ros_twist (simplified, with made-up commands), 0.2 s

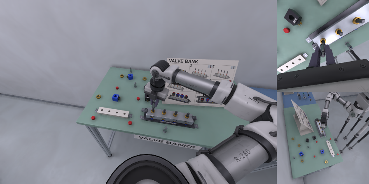R 644 2 121, 0 0 -100, -34 -94 0, 15. Base. Camera 249 15 613, 68 13 -72, 19 -98 0

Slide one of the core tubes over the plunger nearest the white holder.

twist: {linear: {x: 0.000, y: -0.005, z: -0.045}, angular: {x: 0.00, y: 0.00, z: 0.00}}
gripper: {position: 0.009}
cmd_vel: {linear: {x: 0.000, y: 0.000}, angular: {z: 0.00}}
